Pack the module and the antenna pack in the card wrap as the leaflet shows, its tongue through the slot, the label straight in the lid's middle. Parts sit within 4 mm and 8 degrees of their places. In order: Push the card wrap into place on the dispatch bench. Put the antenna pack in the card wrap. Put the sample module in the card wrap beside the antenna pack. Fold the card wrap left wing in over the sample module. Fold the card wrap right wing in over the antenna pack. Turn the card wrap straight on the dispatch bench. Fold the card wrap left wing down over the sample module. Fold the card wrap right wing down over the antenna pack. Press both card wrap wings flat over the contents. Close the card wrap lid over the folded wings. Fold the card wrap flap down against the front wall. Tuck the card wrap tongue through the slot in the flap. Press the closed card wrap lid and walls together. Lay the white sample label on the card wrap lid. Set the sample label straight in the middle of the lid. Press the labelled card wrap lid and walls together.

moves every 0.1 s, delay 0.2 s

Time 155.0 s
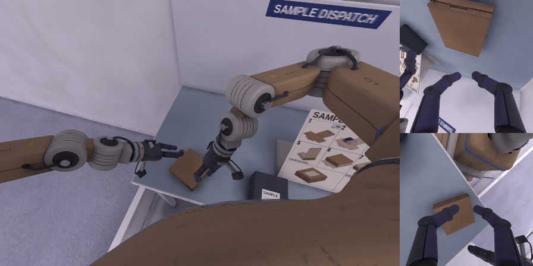C557 R504627290470593479423464447027t500478646i500521647e571555328 L479627314563567538426537557020t500519646i500482647e387558263 E482557

R500499499 B484520433
B482522428
B481524424
B481524422
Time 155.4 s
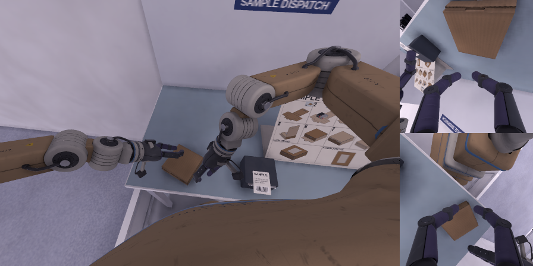C557 R504627290470593479423464447027t500478646i500522647e570555330 L479627314563567538426537557020t500519646i500482647e387559263 E482557

B481524423
B482522429
B483520434
B486517444
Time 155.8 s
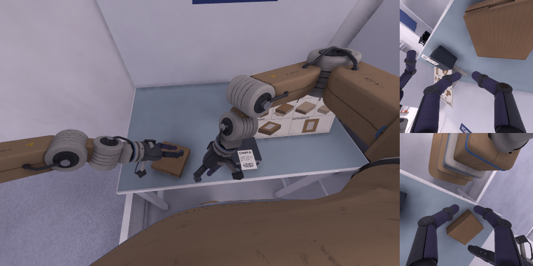C557 R504627290470593479423464447027t500478646i500522647e570555330 L479627315563567538426537557020t500519646i500482647e387559263 E482557

B489514455
B492510468
B495505482
hold
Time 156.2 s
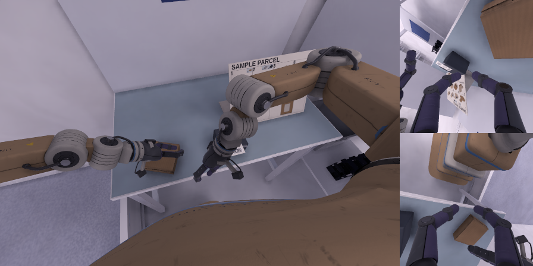C557 R504627291470593480423464447027t500478646i500522647e571555329 L479627315563567538426537557020t500519646i500482647e388559264 E482557

hold
hold
hold
hold
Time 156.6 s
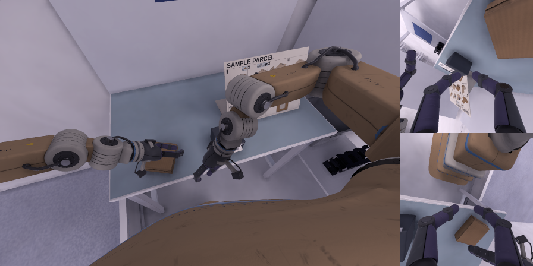C557 R504627290470593479423464447027t500478646i500522647e572555327 L479627315563567538426537557020t500519646i500482647e388559264 E482557

R512502508499502505500 L496505509497496503500t500495500i500505500
R525505518496505509500 L492511522495492507500
R536507526494507513500 L490514531493489509500t500495500i500505500
R541509530494507515500 L488514533492486510500t500495500i500505500
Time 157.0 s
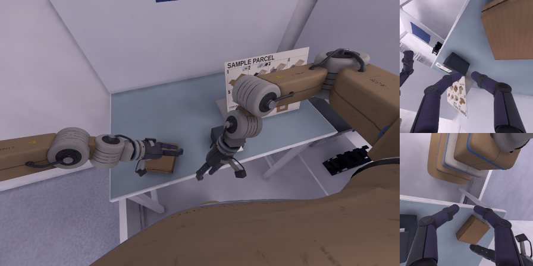C557 R507628293466592479424460449028t500478646i500522647e577556326 L478629317560570539423537553015t500516646i500484647e389558266 E482557

R543510532494507516500 L485512532491484509500t500495500i500505500
R541509531494507516500 L485509529492484509500t500495500i500505500
R540509531493507516500 L484506526492483508500t500495500i500505500
R540510532493507516500 L484503523492483507500t500498500
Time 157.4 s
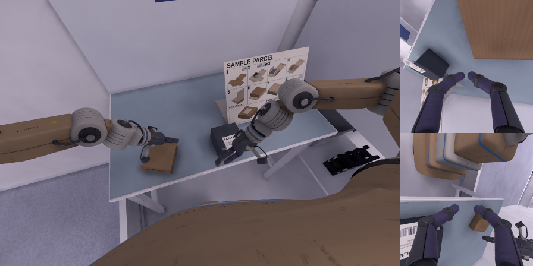C557 R522632305446580475429440462028t500478646i500522647e607557313 L471636331543581540411532532003t500510646i500490647e397557272 E482557

R541510531493507516500 L486501519493483507500t500494498i500510496
R541510530492507516500 L487499517493482507500t500486493i500521489
R535508526493506514500 L488497513494482506500t500484492i500524487
R528507522494505511500 L488496510494482505500t500491496i500514494
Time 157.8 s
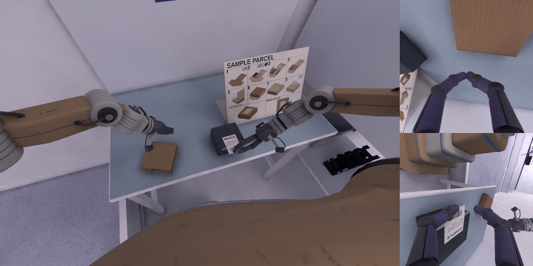C557 R539636319427563473442422476028t500478646i500522647e619556302 L464638341525589538403525506000t500506646i500494647e408555278 E482557

R515503512497503507500 L490496506495484504500t500498499i500504498
L493496502496488503500t500499499i500503498
R499498498500500500500 L496496500497493502500
L497497499499496502500
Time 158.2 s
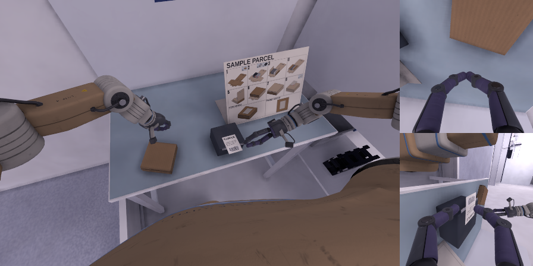C557 R549638327417550474453413485027t500478646i500522647e617560303 L459637345511593535404518481000t500506646i500494647e417553281 E482557

L499498498500499501500
L499499498
hold
hold
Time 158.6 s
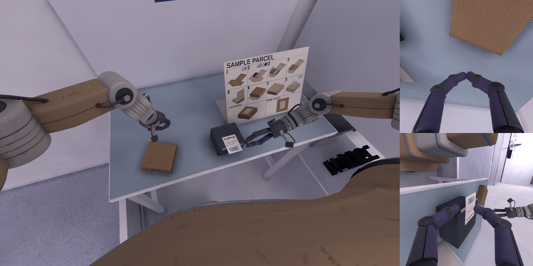C557 R549638327418550474452413485027t500478646i500522647e617560303 L459636345508594533404516476000t500507646i500494646e420552282 E482557

hold
hold
R498498498 L499498497
R498498497
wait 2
L499499498
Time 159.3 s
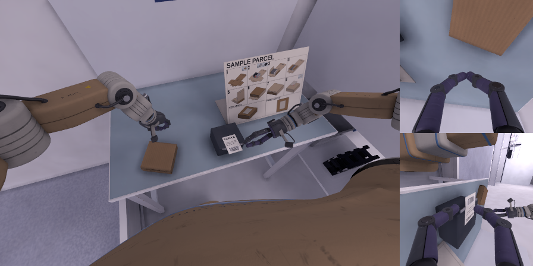C557 R549638327418550474452413484027t500478646i500522647e617560303 L459636345507594534404516476000t500507646i500494646e420552282 E482557

hold
R495501496t500501500i500497499
R487506492t500505499i500492498 Lt500498499i500503499
R482508490t500504500i500495500
R483507492500501500500t500504501i500497501
R488503495t500499501i500502501
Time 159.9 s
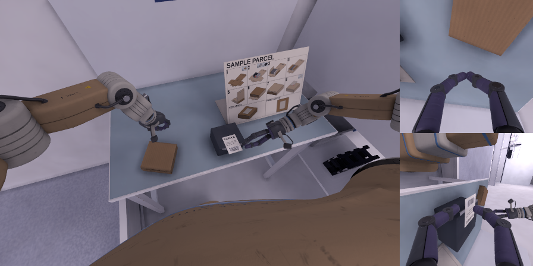C557 R546640326418550474452413485023t500480646i500519646e616561303 L459636345507594534404516476000t500507646i500493646e420552282 E482557

Rt500504499i500494499
Rt500501500i500499500
Rt500505498i500494498
Rt500504500i500497500
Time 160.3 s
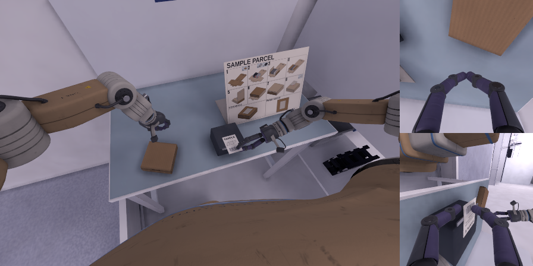C557 R542642324417550474452413485017t500483646i500516646e615563303 L459637345508594533404516476000t500507646i500493646e420552282 E482557

R499499498i500497501
Rt500502501i500498501
Rt500504501i500496501
Ri500495500
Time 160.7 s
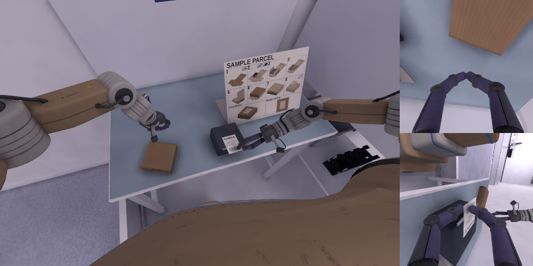C557 R542642324417550474452413485007t500488645i500512646e615563302 L459636345507594533404516476000t500507646i500493646e420552282 E482557

Rt500505500i500495500
Rt500502499i500497499
Rt500506497i500491496
Rt500508496i500488494
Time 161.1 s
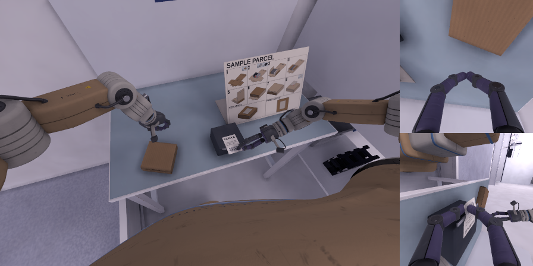C557 R542642324417550474452413485000t500491646i500508647e615563303 L459637345507594533404516476000t500507646i500493646e420552282 E482557

Rt500505498i500491496
Rt500506497i500489495
Rt500507497i500488494
Rt500508496i500486493
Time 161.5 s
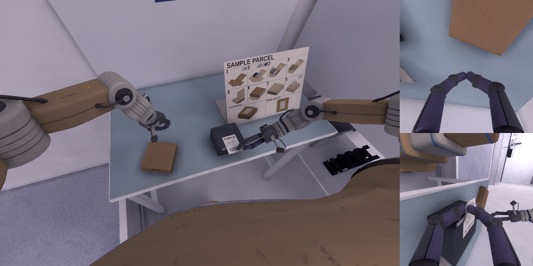C557 R541642324417550474452413485000t500493645i500507647e615563303 L459637345507594534404516476000t500507646i500493646e420552282 E482557

R500496498t500509496i500484492
R500491495
R502484490
R504477483e516482491
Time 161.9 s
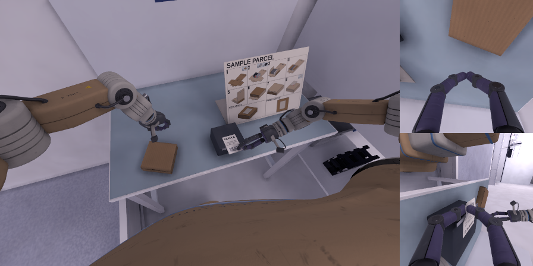C557 R541642324417550474452413485000t500494645i500507646e616563302 L459637345508594533404516476000t500507646i500493646e420552282 E482557

R506474477t500505498i500490496 Le503496501
R507474472t500506497i500488494
R506480475t500507497i500487494
R503489484t500508496i500485493 Li500504498
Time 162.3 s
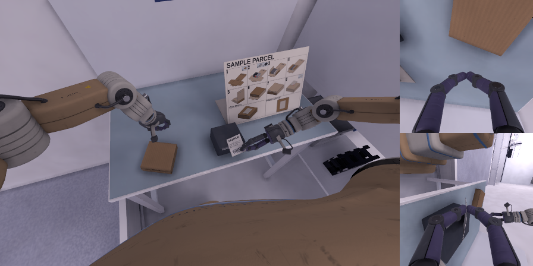C557 R543634318418550475452414485000t500494645i500506646e622556298 L459637345507594533404516476000t500507646i500493646e420552282 E482557

R501495493t500507497i500487494
Rt500504498i500492496
Rt500502499i500494497
hold
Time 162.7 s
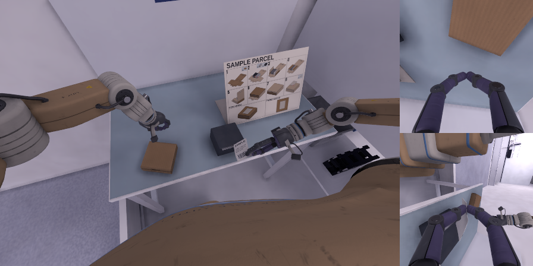C557 R545629311417550475452414485000t500494645i500506646e627551294 L458637345507594533404516476000t500507646i500494646e420551283 E482557

Rt500503499
R495491499 L499498498
R487479500
R476471502500502500500 Li500503499
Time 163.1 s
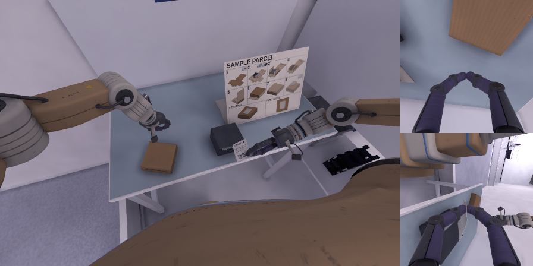C557 R545629311417550474452413485000t500493645i500506646e627551294 L459637345507594533404516476000t500507646i500494646e420551282 E482557

R463469503499505500500
R454473503498507499500
R451480504499507499500
R449486504499507500500t500504498i500492497
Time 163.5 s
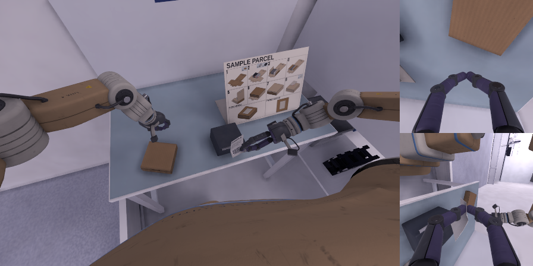C557 R536619312417550477452413487000t500493645i500506646e627549294 L458637345507594534404516476000t500507646i500493646e420551282 E482557

R448491504499508500500t500506498i500491496
R447495504499508500500t500507497i500489495
R446499504499508500500i500488494
R446503504499507500500t500508496i500486493e463523524
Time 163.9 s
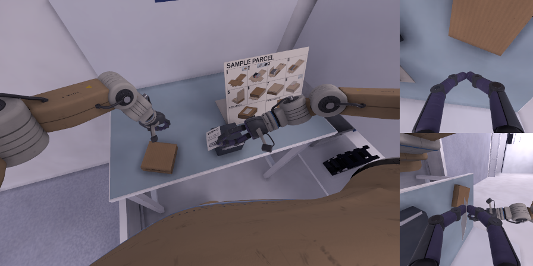C557 R515613314415551484450414494000t500494645i500506646e620556301 L459637345507594533404516476000t500507646i500493646e420551282 E482557

R446508504499507500500t500509496i500485493
R449513504499508500500
R451519503499508500500
R454525503499508500500
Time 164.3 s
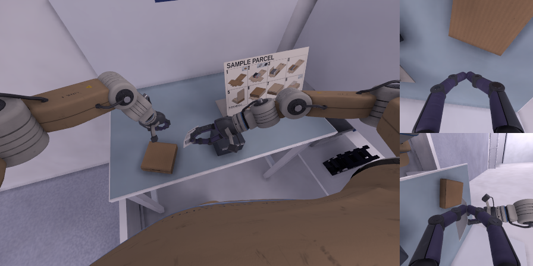C557 R492615317414550492450414501000t500494645i500506646e605566310 L459637345507594533404516476000t500507646i500493646e421551282 E482557

R457532503499508500500
R466536502499507500500
R477536500500506500500
R485530498500505500500e480516492
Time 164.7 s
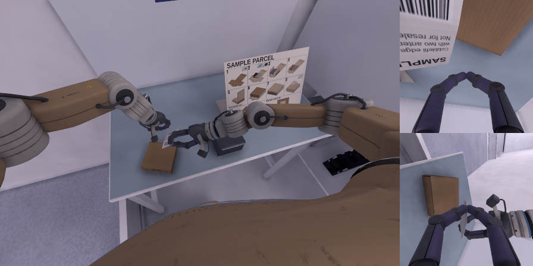C557 R473625319413549500451413509000t500494645i500506646e588578312 L459637345507594534404516476000t500507646i500493646e421551282 E482557

R488522494
R490515492
R492513489t500507497i500487494
R495514488t500504498i500492496 L499501493
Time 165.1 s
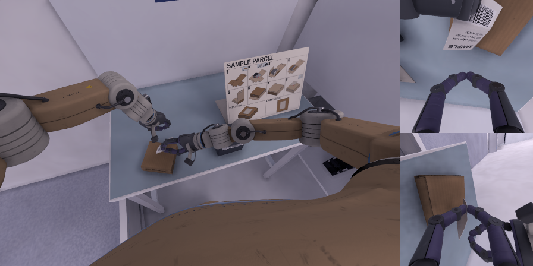C557 R465637319413549504452413513000t500494645i500506646e579585309 L459637345507594534404516476000t500507646i500493646e421551282 E482557

R496513488t500503498i500494497 L498505483
R498512490 L497508475
R499509491 L496510472
R500506494t500504499 L497510476
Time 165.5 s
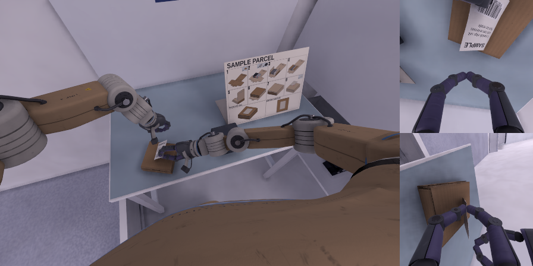C557 R462643315413549505452413513000t500494645i500506646e576589306 L459638342507594534404516476000t500507646i500493646e418552282 E482557

R500503497 L498508482
L499505489
L499502494
hold
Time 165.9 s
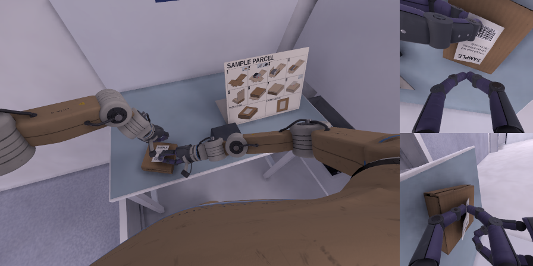C557 R462647313413549505451413513000t500494645i500507646e575591304 L458642333507594534404516476000t500507646i500493646e412556279 E482557

hold
hold
hold
hold
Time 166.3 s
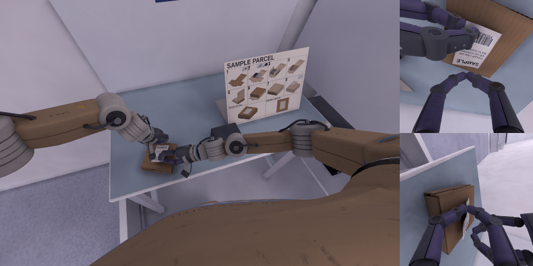C557 R462647313413550505451414513000t500494645i500507646e575591304 L458643332508594534404516476000t500507646i500493646e411556279 E482557

R500499500 L500498499
hold
hold
hold
R499499498500499500500
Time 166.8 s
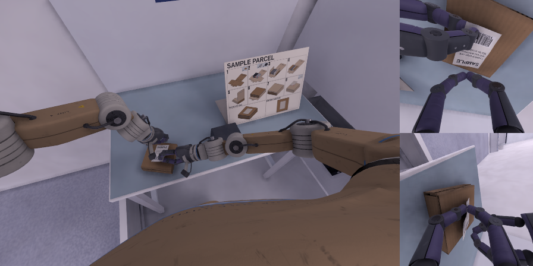C557 R462647313413550505451414513000t500494645i500507646e575591304 L458643332508594534404516476000t500507646i500493646e412556279 E482557

R497499498500498500500
R497499497500497500500
R497499497
hold
R499499499500499500500
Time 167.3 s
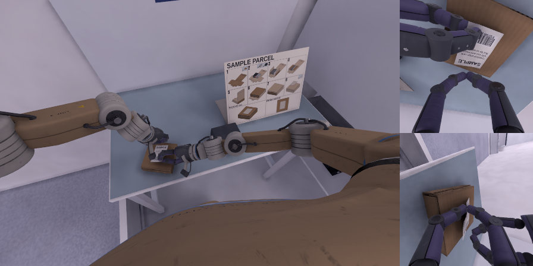C557 R461647313413550503451414512000t500494645i500507646e574590305 L458643332508594534404516476000t500507646i500493646e411556279 E482557

hold
hold
L495503495
L490507491
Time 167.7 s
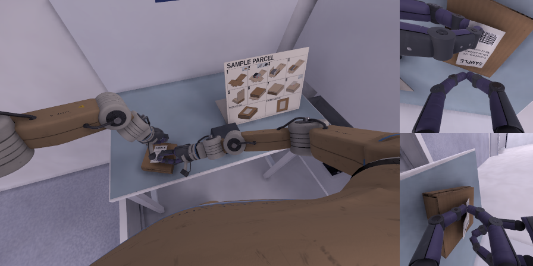C557 R461647312413550501451414511000t500494645i500507646e574590305 L458643332508594534404516476000t500507646i500493646e412556279 E482557

L489509489
L491510489
L495510492
L498509496i500504499
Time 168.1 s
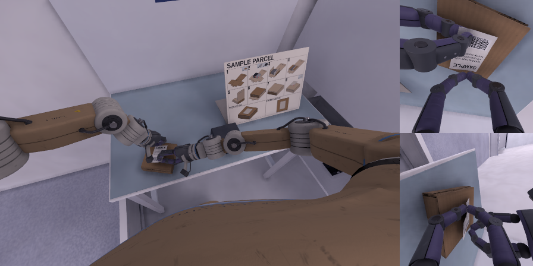C557 R461647312413550501451414511000t500494645i500507646e574590305 L455646329507594534404516476000t500507646i500493646e408558277 E482557

L500508498t500495498i500509496
L501508498t500488494i500522488
L501508498t500487494i500523487
R500498499t500503499i500495498 Lt500487494i500524487
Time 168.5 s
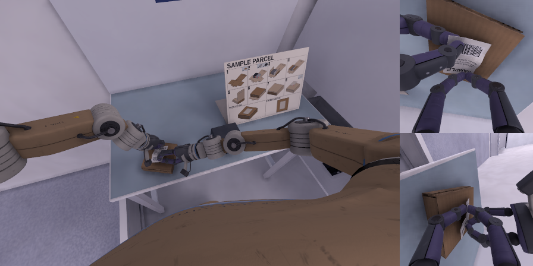C557 R461647313413550502451414511000t500494646i500507646e574590306 L453648328507594534404516476000t500505644i500492647e407560276 E482557

R500497499t500501499i500498499 Lt500486493i500525486
R499495499t500499500i500501500 Lt500485493i500526485
R499494499t500497500i500503500 Li500528484
R499495499t500495500i500505500 Lt500484492i500529483
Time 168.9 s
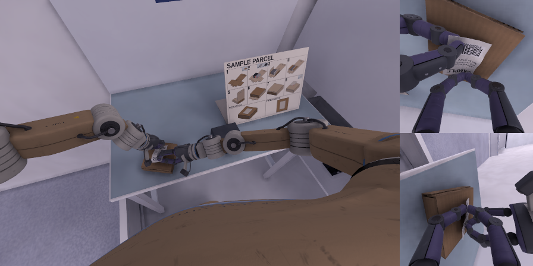C557 R461647313413550502451414511000t500493646i500507646e573590306 L453648329508594534404517476000t500504643i500493646e407560277 E482557

R499496499t500491500i500508500 Lt500483491i500530482
R499496499t500492499 Lt500482491i500531481
Rt500493499 Lt500481490i500532480
R501498497 Li500533479
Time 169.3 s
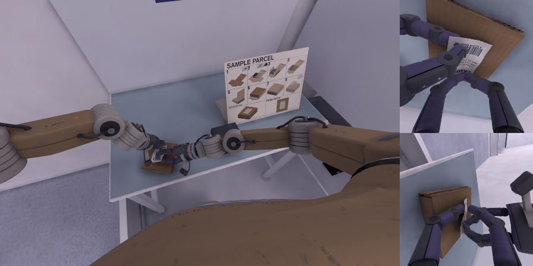C557 R460645313413550501451414511008t500487646i500512646e573590306 L453648329508594534404517476000t500503643i500493646e407560277 E482557

R502499495t500499500
R503499493
R503499491500500500500t500502500
R504498488t500504500
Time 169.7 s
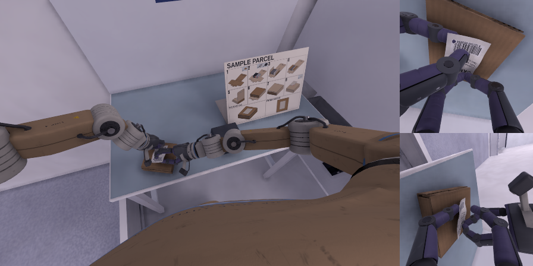C557 R460645313413550502451414511020t500479646i500516646e574590306 L453648328508594534404517476000t500503643i500493646e407560276 E482557

R505499485
R506499483t500505499
R507499482t500504499
R509498484t500496499i500507500
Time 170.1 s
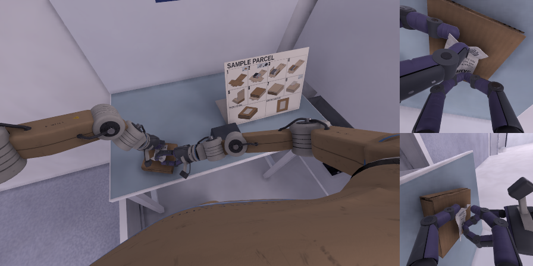C557 R461644310413550503451413511019t500480647i500516646e575590305 L454648328508594534404517476000t500502643i500493646e407560276 E482557

R513496487t500490500i500510500
R519493488
R526488491e527492501
R530484493 L499507498
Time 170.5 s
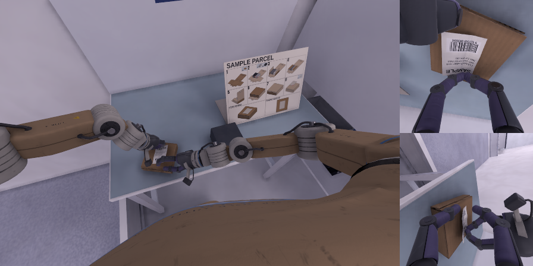C557 R465644304413550502451414511026t500478646i500521646e579591303 L453648329508594534404517476000t500502643i500493646e407560277 E482557

R527483495
R520484497
R511490498
R505495498
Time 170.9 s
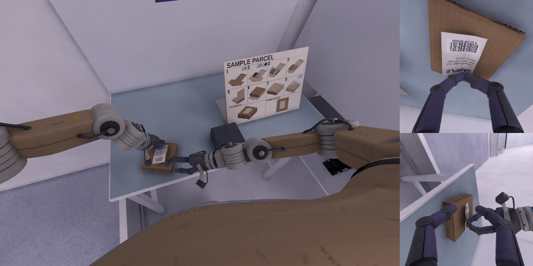C557 R476638301413550502451414511035t500474646i500526646e591587303 L453648329508594534404517476000t500502643i500493646e406560277 E482557

hold
R500499499
hold
hold
